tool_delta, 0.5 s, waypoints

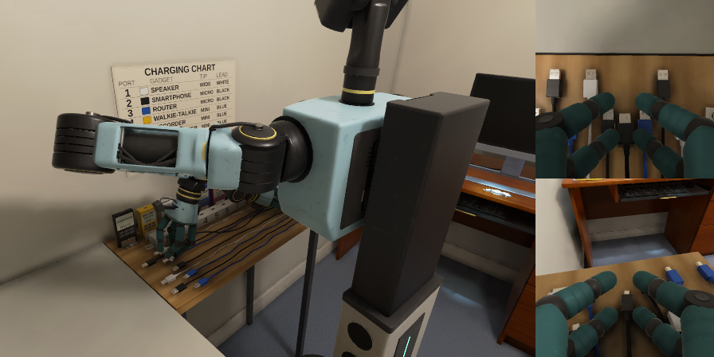R 78 551 1032, 73 41 55, 60 0 -80, 13, tips 19 -14 131, 19 15 131, -19 15 132, -19 -14 131. L -222 527 684, -28 91 -32, -75 0 66, 17, tips 19 17 131, 19 -16 131, -19 -12 130, -19 15 131. Base. Camera 579, 2 42 91, 100 -5 0

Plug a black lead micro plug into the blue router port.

R497501502499500500500t500500500i500501500m500500500r500500500 L500499500500500500501t500499500i500500500m500512494r500487495 B500500500
